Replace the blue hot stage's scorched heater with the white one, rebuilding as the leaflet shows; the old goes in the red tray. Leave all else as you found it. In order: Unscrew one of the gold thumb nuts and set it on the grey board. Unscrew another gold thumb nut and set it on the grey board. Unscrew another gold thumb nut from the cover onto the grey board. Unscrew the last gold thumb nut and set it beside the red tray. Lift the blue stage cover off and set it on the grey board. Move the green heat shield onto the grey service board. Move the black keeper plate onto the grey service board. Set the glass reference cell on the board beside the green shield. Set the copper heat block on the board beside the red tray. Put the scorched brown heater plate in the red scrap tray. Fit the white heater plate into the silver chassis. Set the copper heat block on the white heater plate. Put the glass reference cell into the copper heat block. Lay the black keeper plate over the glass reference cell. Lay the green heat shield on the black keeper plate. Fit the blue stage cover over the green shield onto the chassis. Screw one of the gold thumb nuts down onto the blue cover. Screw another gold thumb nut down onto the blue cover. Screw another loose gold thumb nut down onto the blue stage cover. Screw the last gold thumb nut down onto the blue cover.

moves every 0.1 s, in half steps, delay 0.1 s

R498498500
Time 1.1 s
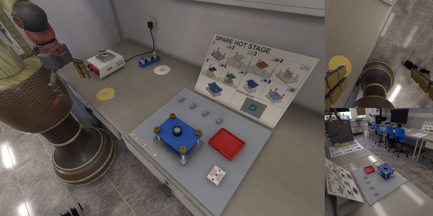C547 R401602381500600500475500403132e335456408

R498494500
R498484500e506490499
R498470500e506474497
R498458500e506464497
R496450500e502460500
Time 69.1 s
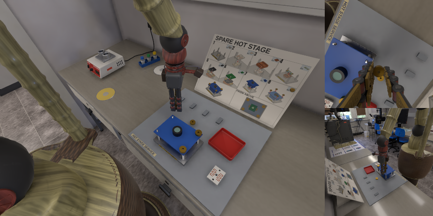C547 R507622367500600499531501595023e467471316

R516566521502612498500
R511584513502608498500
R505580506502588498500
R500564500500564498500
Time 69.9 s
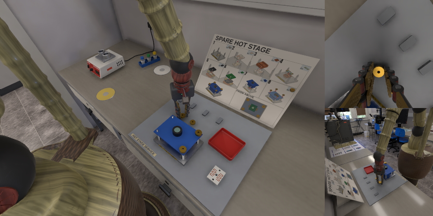C547 R512647373500600500599500512023e478488329

hold
R496498498500500500515
hold
hold
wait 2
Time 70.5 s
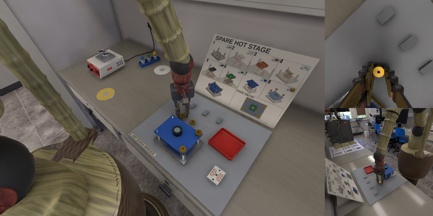C547 R512647373500600500599500512023e478488329

hold
hold
hold
R500484498500512500500
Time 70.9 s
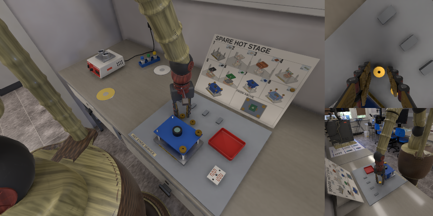C547 R512647373500600500599500512038e478488329

R500460498500534500500
R500430496500562500500
R501408490500590500500
R504404478500606500500
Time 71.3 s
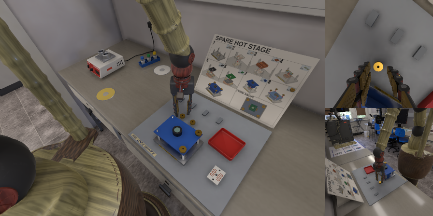C547 R512637372500600500598500478038e476483326

R509418461500612500500
R517438439498612502500
R523456422498612502500
R528474408500612500500
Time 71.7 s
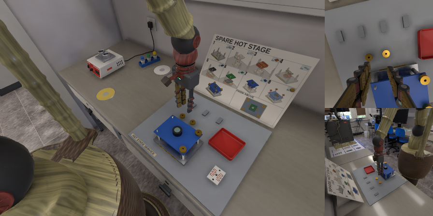C547 R515622362500600500549500413038e471472314

R529488398500610500500
R526496404498610500500
R521500417498612500500
R515510441498612500500
